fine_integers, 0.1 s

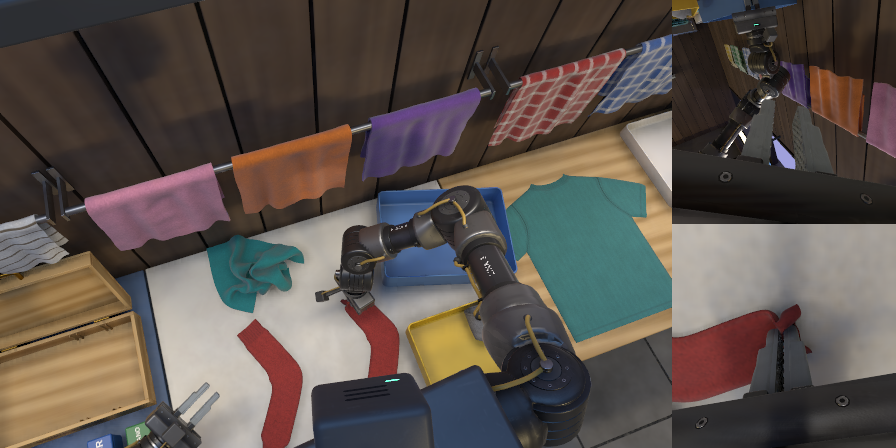R 425 -171 15, 1 1 -100, 98 17 1, 3. L 316 211 190, 42 -91 1, 83 39 39, 19. Camera 111 17 1284, 38 -17 -91, -39 -92 0
42462,-17063,1463,20179,24076,125,321,31616,21090,18955,11042,11506,-5776,1856

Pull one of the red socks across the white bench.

42344,-17100,1560,20199,24101,36,0,31642,21071,18947,11041,11509,-5778,1856
